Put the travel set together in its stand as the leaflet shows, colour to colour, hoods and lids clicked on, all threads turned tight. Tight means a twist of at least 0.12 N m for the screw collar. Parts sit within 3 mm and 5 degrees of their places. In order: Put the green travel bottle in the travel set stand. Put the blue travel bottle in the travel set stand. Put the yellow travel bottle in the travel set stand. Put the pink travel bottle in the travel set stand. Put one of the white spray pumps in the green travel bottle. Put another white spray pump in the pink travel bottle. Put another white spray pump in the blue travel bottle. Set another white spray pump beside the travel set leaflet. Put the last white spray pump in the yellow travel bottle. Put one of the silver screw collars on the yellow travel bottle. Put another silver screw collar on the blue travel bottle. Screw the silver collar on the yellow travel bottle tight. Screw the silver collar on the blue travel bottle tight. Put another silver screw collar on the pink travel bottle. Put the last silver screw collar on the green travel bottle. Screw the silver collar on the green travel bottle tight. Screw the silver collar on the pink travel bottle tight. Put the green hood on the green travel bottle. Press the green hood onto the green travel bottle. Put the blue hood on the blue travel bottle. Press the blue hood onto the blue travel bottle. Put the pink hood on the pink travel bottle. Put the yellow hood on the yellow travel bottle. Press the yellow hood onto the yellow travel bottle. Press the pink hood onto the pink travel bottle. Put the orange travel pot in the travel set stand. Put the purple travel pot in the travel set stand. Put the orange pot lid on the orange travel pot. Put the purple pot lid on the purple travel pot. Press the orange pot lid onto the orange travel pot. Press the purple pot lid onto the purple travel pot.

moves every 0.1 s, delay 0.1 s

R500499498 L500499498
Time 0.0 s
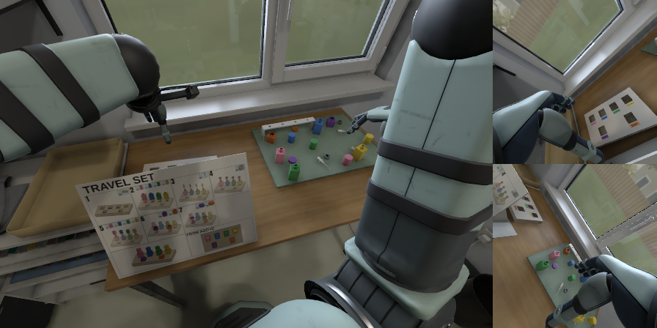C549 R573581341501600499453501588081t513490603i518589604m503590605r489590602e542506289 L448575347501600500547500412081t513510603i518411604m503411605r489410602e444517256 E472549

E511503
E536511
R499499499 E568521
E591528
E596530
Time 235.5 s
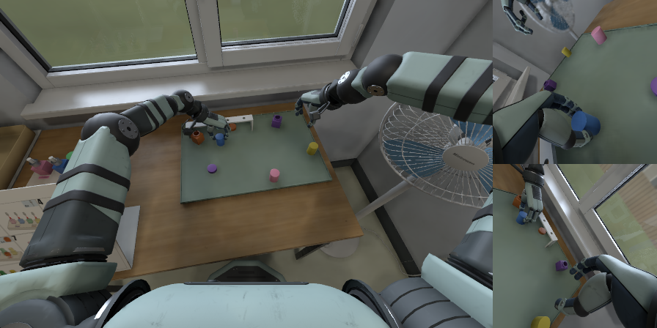C558 R544610362501600500459500591046t512510604i520569606m505569605r491533555e594535287 L473646376500600500401501483028t513483605i520442606m505443606r491466556e436570309 E500557

L500497499t500487497i499505498m500505497r500500498
L500486499t501478494i499508497m500508496
L498474498t502478493i499510497m499509496r500500497
L487469494500496500500t502478494i499510498m499510497
L473471490500491500500i499511497m499511496r500500498
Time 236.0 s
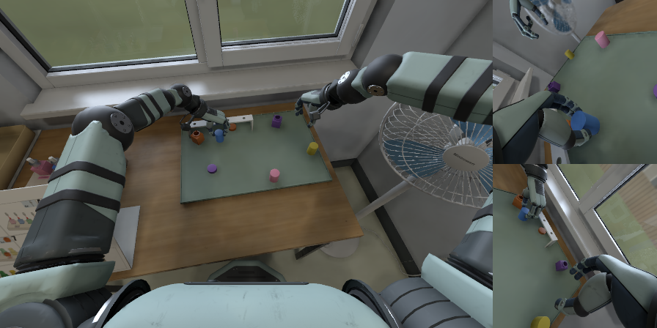C558 R544610362501600500459500591046t512510604i520569606m505569605r491533555e594535287 L473640376501600500402501483025t513480604i520443605m505444605r491466553e435565309 E500557

L457475486500486500500t502480494r500500498
L446478483500483500500r500500498e460464479
L440479482500481500500
L440479482500481500500r500500498
L440480482499481500500
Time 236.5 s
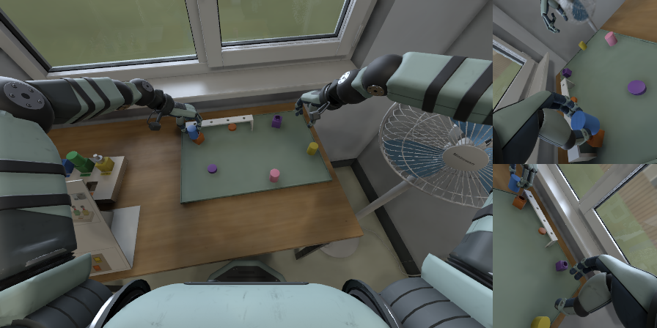C558 R544610362501600500459500591046t512510604i520569606m505569605r491533555e594535287 L448627369501600501410501456024t513480604i521443605m504444605r491466550e418545300 E500557

L441480483499481500500
L441480483500481500500r500499498
L441480482500481501500
L440483482500481501500
L439486482500480500500
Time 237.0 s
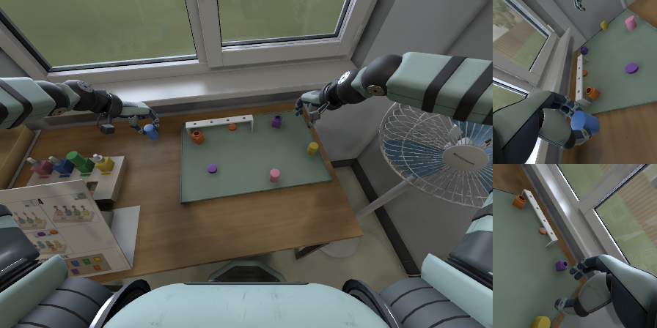C558 R544610362501600500459500591046t512510604i520569606m505569605r491533555e594535287 L414617359500600501433501425024t513480604i521443605m504444605r491465548e400533280 E500557

L438490482500480500500r500499499
L438492483499481500500
L439496483499481500500
L439498482500481500500e483508480
L438499482500480501500e484510482
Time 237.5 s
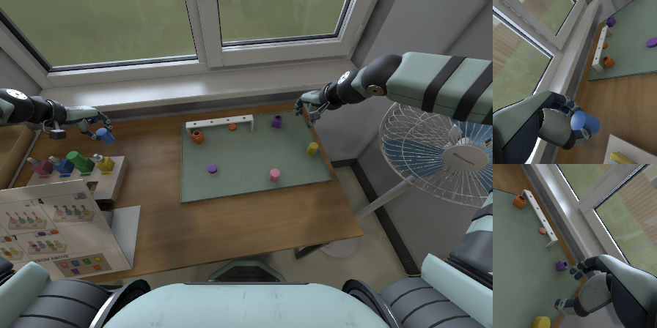C558 R544610362501600500459500591046t512510604i520569606m505569605r491533555e594535287 L384614351501600500460500408024t513480604i521443605m504444605r491464547e392533269 E500557

L438499482500480501500
L438499482500481501500
L439500482500481500500
L443501483500482500500
L451504485500484500500
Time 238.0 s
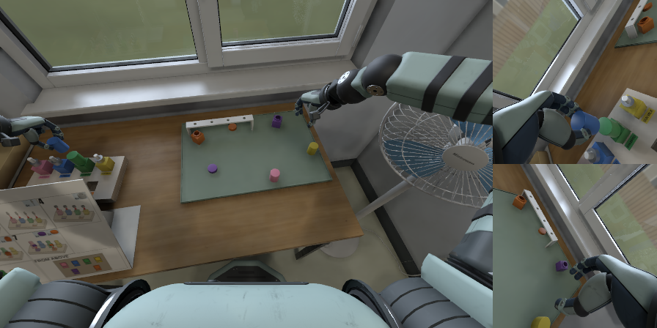C558 R544610363501600500459500591046t512510604i520569606m505569605r491533555e594535287 L351614342501600501495501400024t513480604i521443605m504444605r491464547e385538261 E500557

L469511490500489501500
L487518495
L498513499
L501504500
L502499499
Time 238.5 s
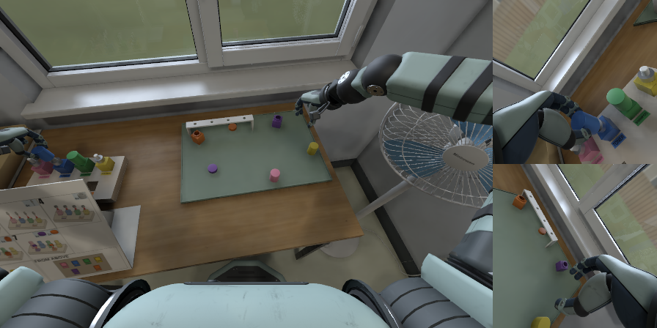C558 R544610363501600500459500591046t512510604i520569606m505569605r491533555e594535287 L340620339500600500507500400024t513480604i521443605m504444605r491464547e382545262 E500557

hold
hold
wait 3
L502499499
L503498499
L503498500
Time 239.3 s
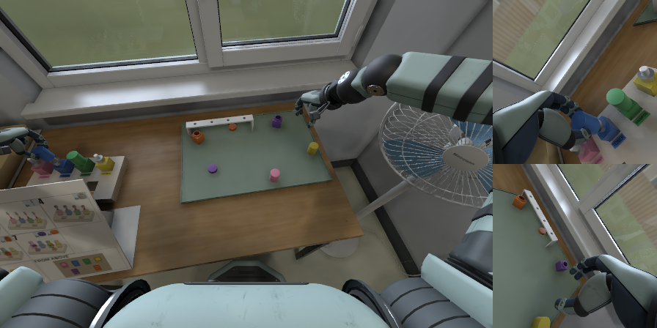C558 R544610363501600500459500591046t512510604i520569606m505569605r491533555e594535287 L340620339500600500507500400024t513480604i521443605m504444605r491464547e382545262 E500557

hold
hold
hold
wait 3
L499503500499500499500
L498507502497500499500t501480494i497511497m501510496
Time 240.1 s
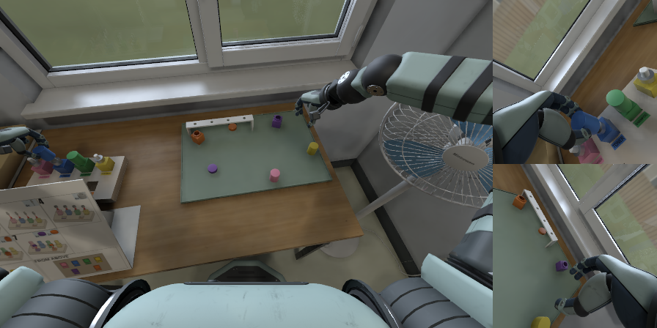C558 R544610363501600500459500591046t512510604i520569606m505569605r491533555e594535287 L340620340500600500507500400024t513480604i521443605m504444605r491464547e382546263 E500557

L498511502
L500511501
L501511498
L502508498
L502504498
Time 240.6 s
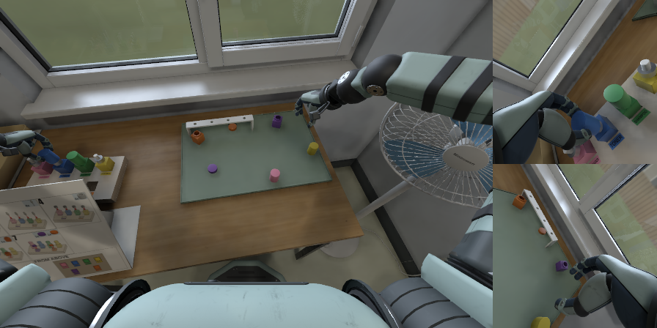C558 R544610362501600500459500591046t512510604i520569606m505569605r491533555e594535287 L339626340501600498507498400025t513481604i519442605m506444605r491464547e382550265 E500557

L501503498
hold
hold
L501493498
L501482499
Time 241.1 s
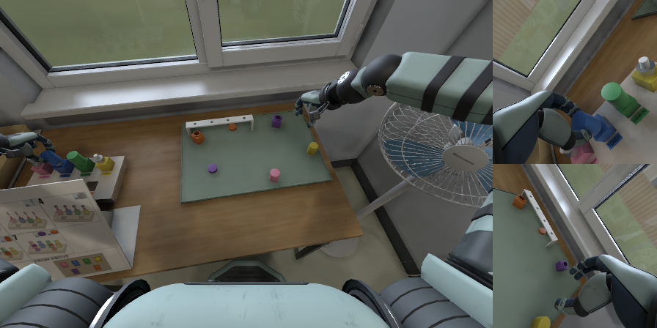C558 R544610363501600500459500591046t512510604i520569606m505569605r491533555e594535287 L339627340501600498507498400026t513482604i519443605m506444605r491464547e382551266 E500557

L502477498
L502480498
L501487499
hold
hold
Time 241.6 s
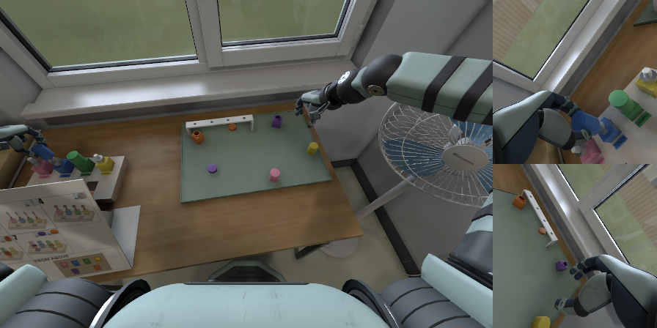C557 R544610363501600500459500591046t512510604i520569606m505569605r491533555e594535287 L339619340501600498507498400026t513482604i519443605m506444605r491464547e382546264 E500557

hold
hold
L503505498502500501500
L503511498
L502514498502500501500
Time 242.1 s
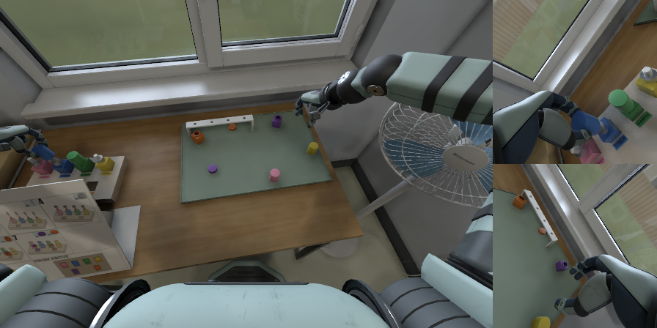C558 R544610363501600500459500591046t512510604i520569606m505569605r491533555e594535287 L340622340500600499507499400026t513482604i519443605m506444605r491464547e382547264 E500557

L501512499
L501511499
L501507499
L501504499
hold
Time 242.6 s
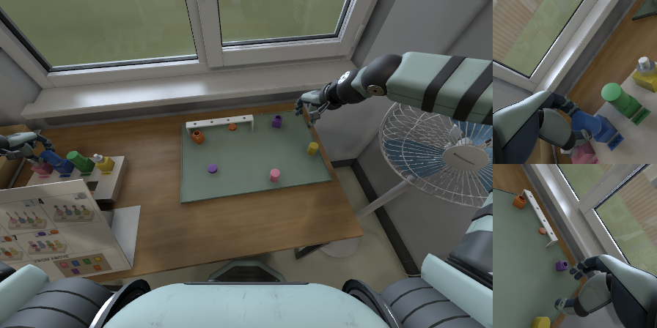C558 R544610363501600500459500591046t512510604i520569606m505569605r491533555e594535287 L340627340500600500507500400026t513482604i519443605m506444605r491464547e381549264 E500557

hold
hold
L502503498t501489498i500505499m500505499
L502508498t499500500i500501500m500501500
L501507499t500501500i500499500m500499500
hold
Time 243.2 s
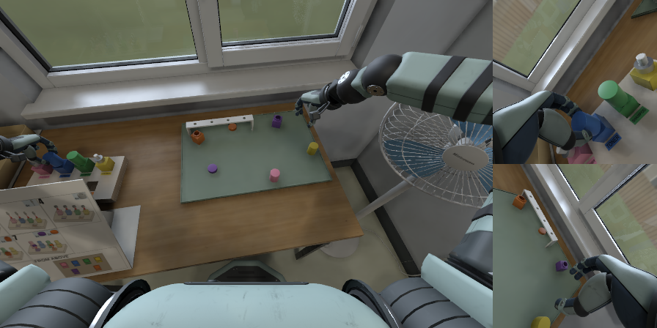C558 R544610363501600500459500591046t512510604i520569606m505569605r491533555e594535287 L340629340500600500507500400028t513484605i519442605m506444606r491464547e381551265 E500557

Lt500500499i500499500m500499500
Li500499500m500499500
L502494498t500504500i499495500m500495500
L502490497t500505500i500494500m500492499r500501504
L502488497t500503501
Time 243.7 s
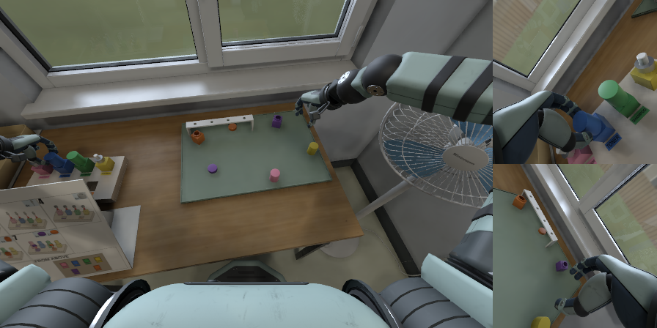C558 R544610362501600500459500591046t512510604i520569606m505569605r491533555e594535287 L340629340500600500507500400034t512486604i519438605m506440606r491464547e381551265 E500557

L501488498t500497500i501502500m499504500r500502508
L501491498t500494500i501505500m499504500
L501493499t500494500m500504500
Lt500495500i500505500m500505500
Lt500496500i500505500
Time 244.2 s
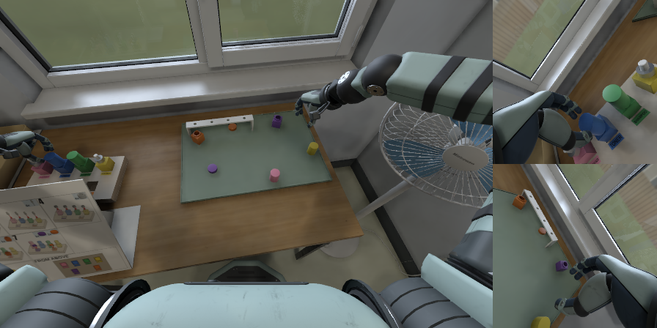C558 R544610363501600500459500591046t512510604i520569606m505569605r491533555e594535287 L340625340500600500507500400030t513483604i520440605m505440605r491466555e381548263 E500557

Lt500496500i500505500m500505500
Lt500496500i500505500m500505500
Lt500496500i500505500m500505500
L502500498t500496500i500505500m500505500
Lt500496500i500506500m500505500
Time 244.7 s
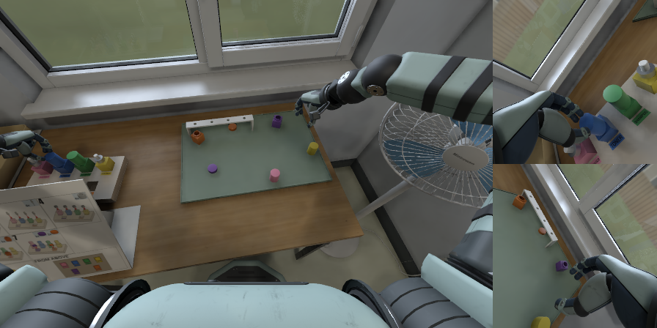C558 R544610363501600500459500591046t512510604i520569606m505569605r491533555e594535287 L340624340500600500507500400017t513477604i520448606m505448605r491466555e381548263 E500557

L501500499t500496500i500506500m500505500
Lt500495500i500506500m500505500
L501500499t500495500i500506500m500505500
L501501499t500495500m500505500
L501502498t500495500
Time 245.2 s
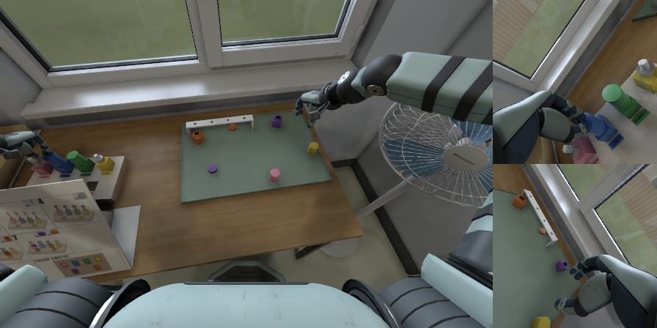C558 R544610363501600500459500591046t512510604i520569606m505569605r491533555e594535287 L340625340500600500507500400001t513470605i520456606m505456605r491466555e381549264 E500557

L502504498t500495500i500502499
L502507498t500495500
L501510498t500497499i499502499m500502499
L500512498t501489495i498506498m499506497r500500498
L500513498t502482492i497510496m499509495
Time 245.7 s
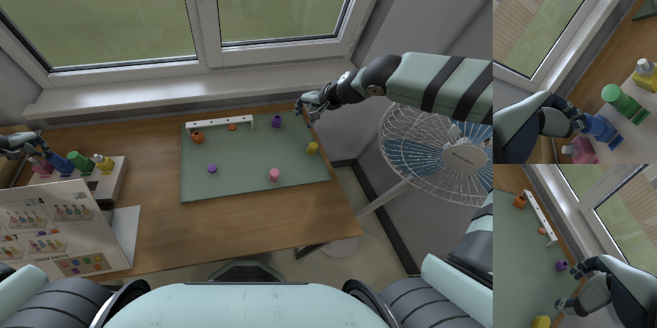C557 R544610363501600500459500591046t512510604i520569606m505569605r491533555e593535288 L339626341499600501507501400000t513466604i520458605m505458605r491466555e380549265 E500557

L500514498t503480491i497510496m499509495r500500497
L500515498m499508495
Li498509496r500500498
L499516497r500500498
Lt503483492r500500498
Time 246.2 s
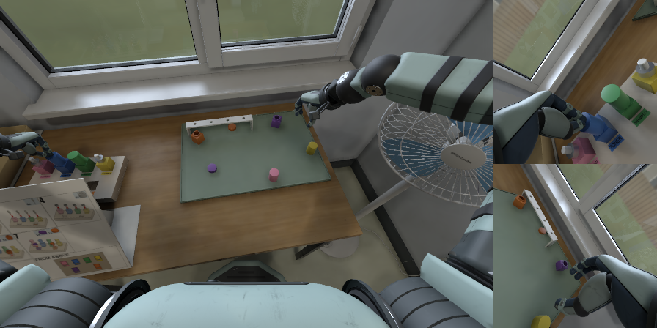C557 R544610363500600500459500591046t512510604i520569606m505569605r491533555e593536289 L339626342499600502507502400000t513463603i520460605m505461604r491466551e380550266 E500557

L500516497r500500498
Lr500499498
R499501501 L500513497t502483492r500499498
R507509502 L500502497r500499498
R516520503 L503489497i496507497m499507496
R527531503 L518480498499503500500t501493497i498499500m500498499r500500501e502480489
R536536501 L538477497500505500500t500513502i500485502m501483502r500501505e504473485
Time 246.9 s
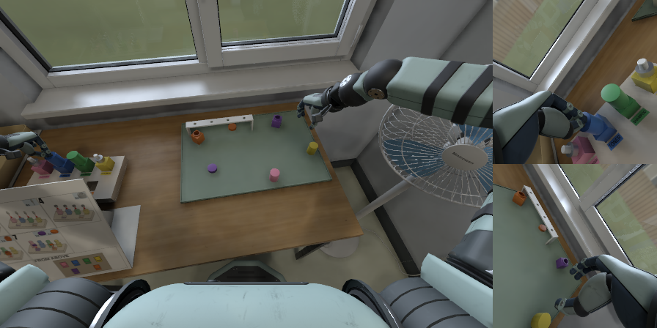C558 R549616363501600500459501591046t512510604i520569606m505569605r491533555e598540287 L341624340500600500507500400000t513462603i520460605m505461604r491465548e382545262 E500557

R537538499 L555486495501508500500t500526502i501475501m500473502r500501507e506473487
R530536500 L562496495500509500500t500526501m501477501e508476491
R516531501 L564503496500510500500t500518500i500482498m499485500r500500503
R506525501 L565505498500510500500
R501514500 L565505497500510500500r500500501
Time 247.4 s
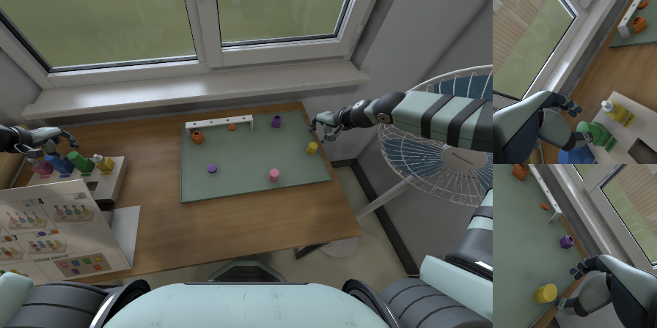C557 R562633364500600500459500591046t512510604i520569606m505569605r491533555e601549288 L366620339500600500493500400040t513487605i520436606m506434606r491466555e384535257 E500557

L565503496500509500500
R500499499 L566502496500509500500e510491508
L565503496500510500500
L565504497500510499500
L565503497500510499500
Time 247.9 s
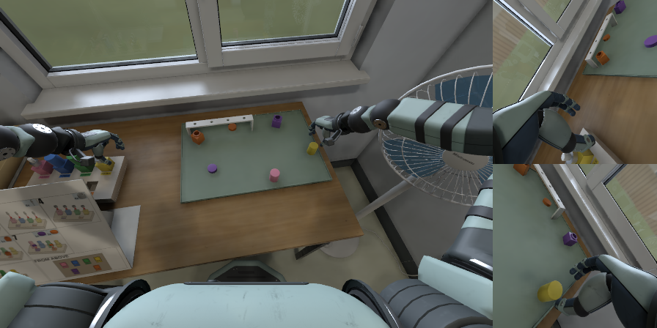C557 R562636365501600500459500591046t512510604i520569606m505569605r491533555e601550289 L403623338499600500475500403046t513490604i520431606m505431606r491466556e391528262 E500557

L565503497500510500500
L564503497500510500500
L564504497500509500500
L564504497500509500500e527497531
L564504497500510500500
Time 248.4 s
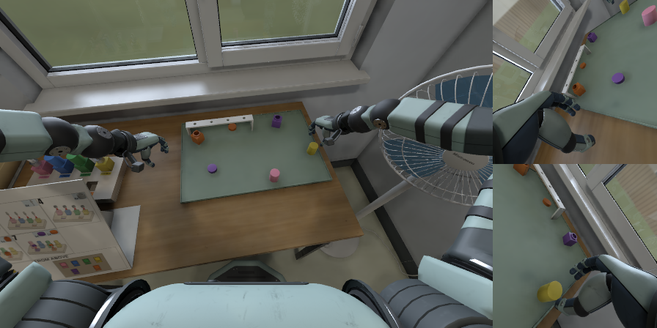C558 R562636364501600500459500591046t512510604i520569606m505569605r491533555e601550289 L437625337499600500459500409046t513490604i520431606m505431606r491466556e403524275 E500557

L564503497500510499500
L564503496500510499500
L564503497500510500500
L564503497500509500500
L564504497500509500500
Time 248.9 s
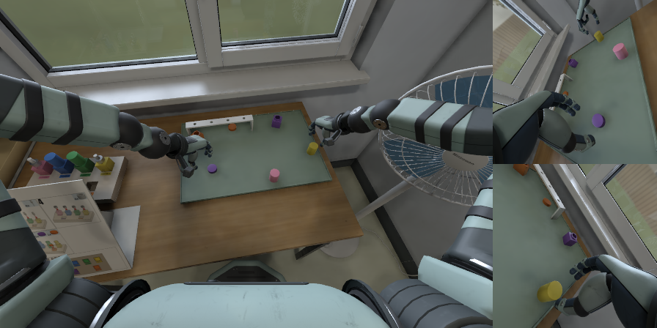C558 R562637364501600500459500591046t512510604i520569606m505569605r491533555e601550288 L471627336499600500443500418046t513490604i520431606m505431606r491466556e425523289 E500557

L563504497501510500500
L563503498501510499500
L563503498500509499500
L563504498500509500500
L560505497500509500500e541517509
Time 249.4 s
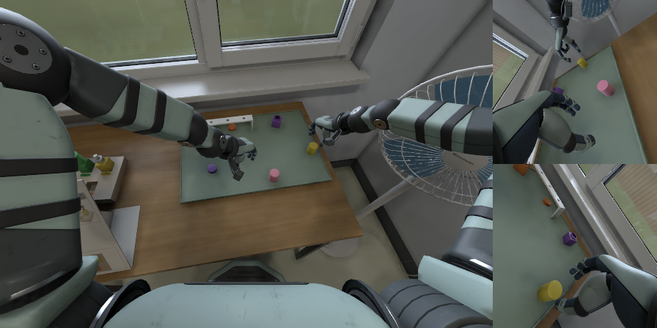C558 R562637364500600500459500591046t512510604i520569606m505569605r491533555e601550288 L505629335500600500430500429046t513490604i520431606m505431606r491466556e450527296 E500557

L553507497500509499500
L533514498
L513519499
L501514499501500500500
hold
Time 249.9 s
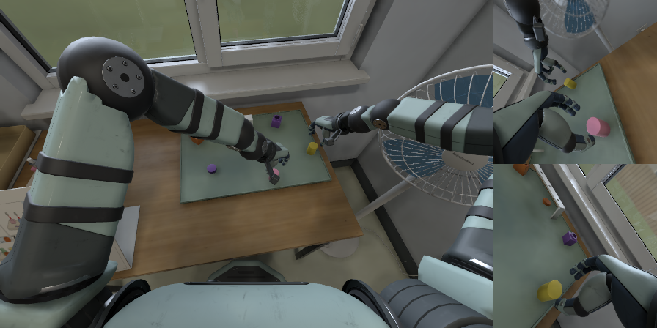C558 R562637364500600500459500591046t512510604i520569606m505569605r491533555e601550288 L524636334500600500423500436046t513490604i520431606m505431606r491466556e461535300 E500557

hold
L499499499
hold
hold
hold
hold
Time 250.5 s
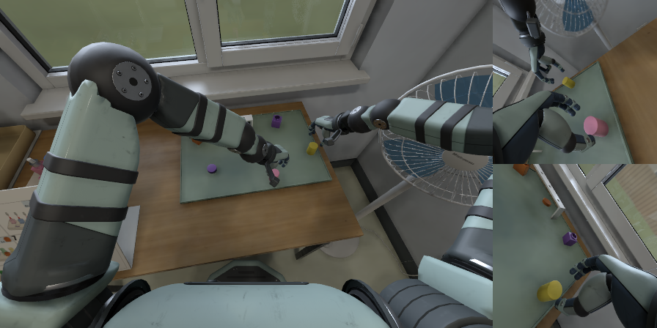C558 R562637364500600500459500591046t512510604i520569606m505569605r491533555e601550288 L524636334500600500423500436046t513490604i520431606m505431606r491466556e461535300 E500557

hold
L497500499
hold
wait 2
R498511498500499500500 L498509500500500499500
R497522497t500503500i500498500m500499500 L498519501t500497500i500502500m500502500
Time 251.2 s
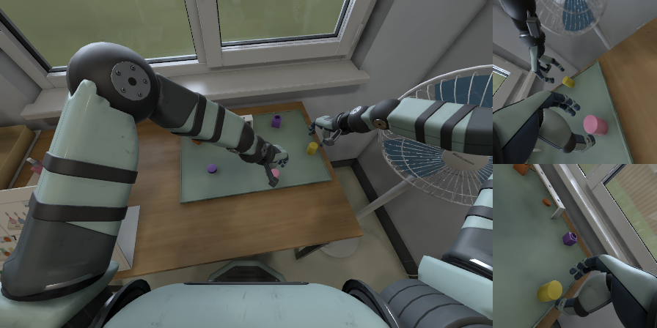C558 R562637364500600500458500591046t512510604i520569606m505569605r491533555e601551289 L523637334500600500423500436046t513490604i520431606m505431606r491466556e460536300 E500557

R498527497t500506500i500495500m500495500 L499523501t500494500i500505500m500505500
R499522499t500506500 L500520500m500505500
R500513499t500505500i500495500m500495500 L499512499t500495500i500506500m500506500
Rt500504500i500494500m500495500 L499503498t500496500i500506500m500506500
Rt500504500i500494500m500495500 Lt500496500i500506500m500506500
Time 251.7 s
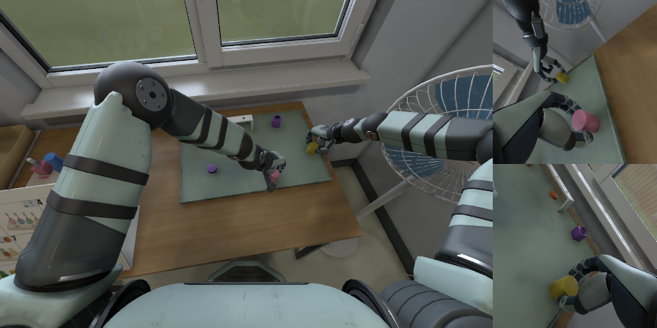C558 R561647364500600500458500591036t513516605i520564606m505564605r491533555e600556291 L523646335500600500423500436036t513485604i520437606m505437606r491466556e462542303 E500557

Rt500504500i500494500m500496500 Lt500496500i500507500m500506500
Rt500499500i500498500m500496500 Lt500501500i500502500m500506500
R499499499m500496500 Lm500506500
R499497499m500495500 L499498499t500494499i499505499m500502499
R499486498t500503499i499497499m501500500 L499487499t501484497i499509498m500504498r500500498
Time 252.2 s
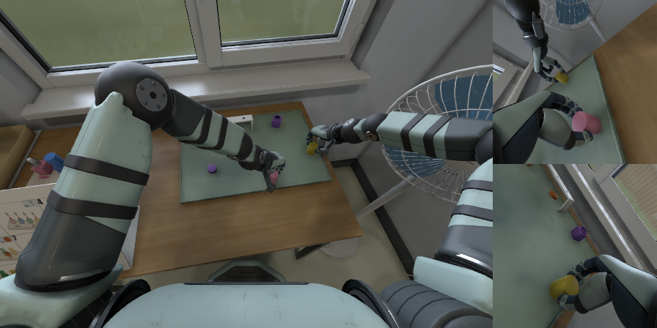C558 R561647364500600500458500591030t512516605i520559606m505558605r491533555e600556291 L523646335500600500423500436029t513485605i520442606m505445606r491466556e462542303 E500557

R497474498t501512498i499494499m500498499r500500499 L497474499
R486467499t501519496i499491498m500495498r500500497 L488469502t502484497i499509498m500505498r500500497
R472467500t501517496m500494497e491486503 L475470506499498500500t502484496m500506497
R456469501i499490497m500493497e481485510 L459472513499497500500t502484496i498510497r500500498
R445471502499500500500r500500498e472483515 L448474517500496500500t502484496r500500498
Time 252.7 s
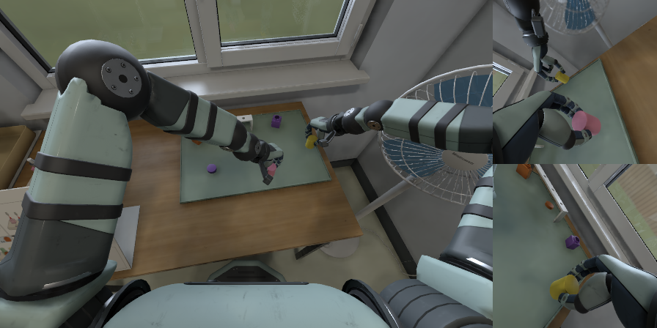C557 R554634364500600500458500591025t512520604i520558606m505557605r491533553e596548291 L516633337500600500424500435025t512481604i521443606m505445605r491466553e452531299 E500557

R441471502r500500498 L443475518500496499500t502484496r500500498
R444472501500500500500r500500498 L442475517500495500500t502483496i499510497m500506498r500500498
R455477500t502515497r500500498 L443474517500495500500r500500498
R467483499 L444474516500496500500t502482495i499511497r500499498
R482491499r500501498 L445475517500496500500m500507497r500499498e462494483
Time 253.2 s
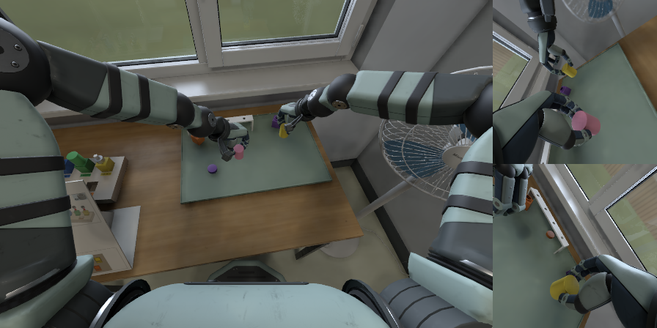C558 R528622365500600499458501591025t512519604i520557605m505557604r491534550e582540297 L487621347501600500430501429024t512481604i521444606m505445605r491466549e431523291 E500557

L448476517500496500500t502481495i498511497e467497484
L457480514500496501500r500499499e476498487
Ri499492498r500501499 L469485510500497501500t503481495r500499499e485499492
L483492504e493500497
R501499499 Lt503480494i498512496m500508497r500499499
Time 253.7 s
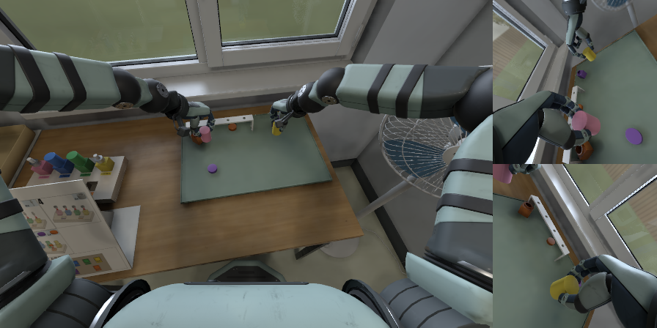C558 R525620365500600499458501591025t512519605i520557605m505556604r491535548e580539297 L466611354501600500434500425024t512481604i520444606m505445605r491464548e420521285 E500557

Rr500501499 L500499499
Lt503479494
hold
hold
L501499499
L502499499
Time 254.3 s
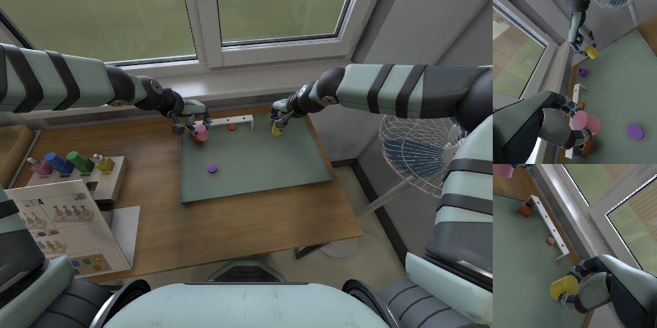C558 R525620365500600499458501591025t512519605i521557605m505556604r491536547e580539297 L464610354500600500434500425024t513481604i520444605m506445605r491463547e419521285 E500557

hold
Rt503515496m500494498
hold
hold
B500503502
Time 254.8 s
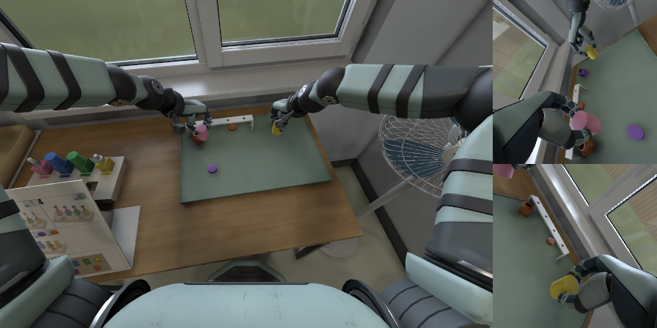C558 R525620365500600499458501591025t513519604i521557605m506556604r491536547e580539297 L465610354500600500434500425024t513481604i520444605m506445605r491463547e419521285 E500557

B500511509
B500523519
R496499499 B499535529
B498546537
B498555544
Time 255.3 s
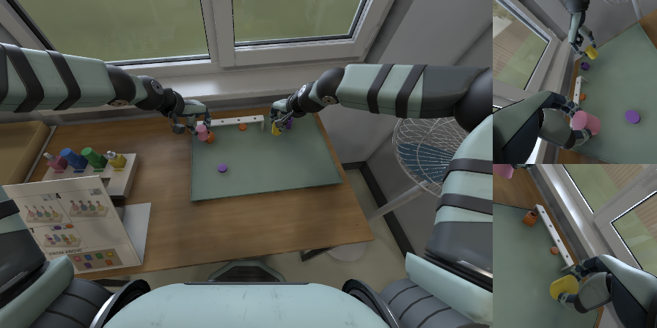C558 R524620365500600499458500591025t513519604i521557605m506556604r491536547e574539299 L464610354500600500434500425024t513481604i520444605m506445605r491463547e413521283 E500557

B498560549
B497563552
B497563552
B497561550
B498556546
